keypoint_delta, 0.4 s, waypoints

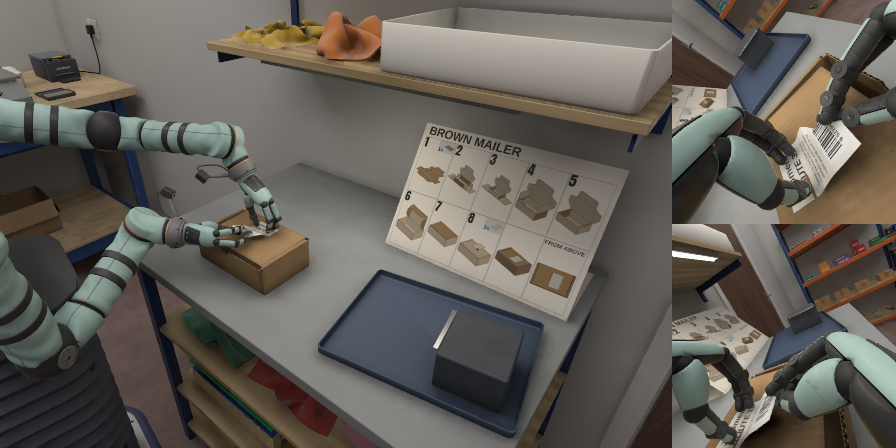R -210 519 821, 79 24 56, 59 -9 -80, 0, tips 7 38 102, 17 38 103, 0 49 105. L -169 534 866, 3 100 2, -81 1 59, 27, tips 12 -19 104, 18 -59 105, 4 -59 105. Base. Camera 1415, 0 52 85, 100 1 0

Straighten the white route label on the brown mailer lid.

R501500500470506540529497461t510463501i500528501m503512500 L501507502508500490487500506t501492499i500505499m500502499 B500501500
